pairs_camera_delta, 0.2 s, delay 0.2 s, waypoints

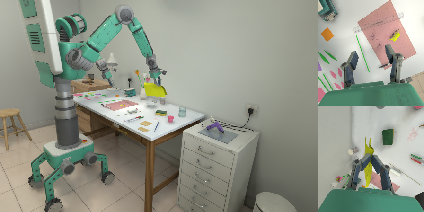R -2 -165 1451, 24 71 66, -61 64 -47, 3. L -427 -191 1733, 32 82 46, 53 25 -81, 70. Base. Camera 1170, 5 -95 -30

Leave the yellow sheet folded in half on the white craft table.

R: position x=+4 y=+3 z=+5 grip=-2 | L: position x=-5 y=-2 z=+5 rotation rx=+0.1 ry=+0.1 rz=+0.0 | base forward=+0 left=+1 turn_left=+0.0
